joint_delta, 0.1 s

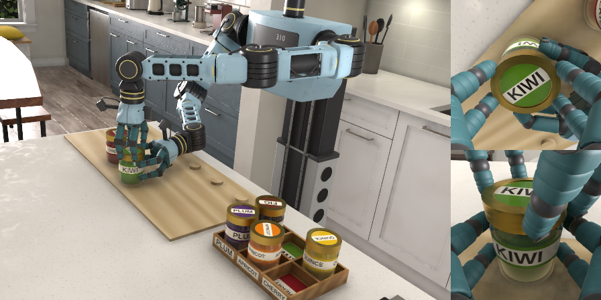R joints 30 16 -69 88 132 53 -2, 581 13 52, 97 17 -16, 17 -98 0, 58, tips 19 -37 131, 19 38 131, -19 38 131, -19 -37 131. L joints 86 -2 -93 40 -90 85 -91, 588 14 98, 0 0 -100, -69 -73 0, 53, tips 19 34 131, 19 -34 131, -19 -35 131, -19 34 131. Torso joints 795. Base. Camera 1081 1021 576, -58 -72 -38, -80 59 9

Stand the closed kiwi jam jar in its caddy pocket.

R500501500501500499501485t500523495i500465491m500465491r500533491 L500500500501500500183485t500490499i500514498m500515498r500486498 B500500500
